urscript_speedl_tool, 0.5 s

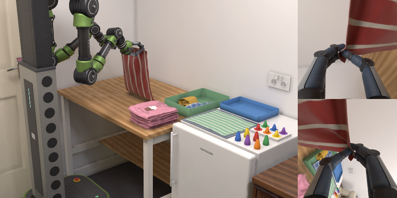R -51 586 2619, 76 27 59, 21 -96 17, 0, tips 0 2 143, 12 10 146, -12 11 146. L -198 582 2807, 77 26 59, -21 97 -16, 0, tips 0 -6 140, 12 -13 147, -12 -17 144. Base. Camera 956, 0 33 94, 100 0 0

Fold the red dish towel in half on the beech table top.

speedl(in_tool([0.000, 0.080, 0.039, -0.02, 0.00, 0.00]), a=5) # right
rq_move(255) # right
set_thumb([0.000, 0.000, 0.000]) # right
set_index([0.000, 0.000, 0.000]) # right
set_middle([0.000, 0.000, 0.000]) # right
speedl(in_tool([0.001, -0.080, 0.039, 0.03, -0.01, 0.00]), a=5) # left
rq_move(255) # left
set_thumb([0.000, 0.000, 0.000]) # left
set_index([0.000, 0.000, 0.000]) # left
set_middle([0.000, 0.000, 0.000]) # left
set_base([0.000, 0.000, 0.000])
